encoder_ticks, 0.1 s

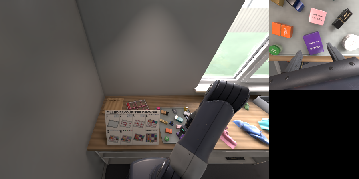R joints 41 50 102 0 28 -59, 355 -259 69, 0 0 -100, 30 -95 0, 72. Torso joints 589. Base. Camera 26 151 825, 77 -1 -64, -1 -100 0
2519,2613,3208,2051,2369,1377,72,589,0,0,2048

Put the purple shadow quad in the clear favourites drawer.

2518,2627,3204,2051,2360,1372,72,589,0,0,2048
